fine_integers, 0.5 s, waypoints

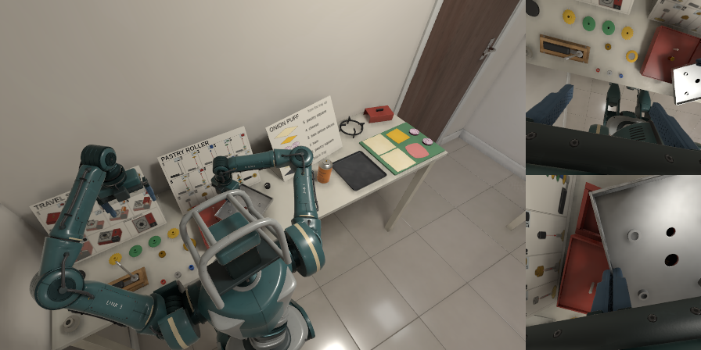R 438 -99 139, 0 0 -100, -86 -51 0, 2. L 358 212 420, 0 0 -100, 0 -100 0, 110. Base. Camera -263 52 1101, 59 -27 -76, -47 -88 -5
43841,-9901,13873,-27250,15548,-17,240,35840,21200,41989,31406,28,-20,11000,0,0,0

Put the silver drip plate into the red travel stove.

43184,2450,13674,-31074,4328,-10,0,35824,21206,41991,31397,28,-22,11000,-10,-5,0
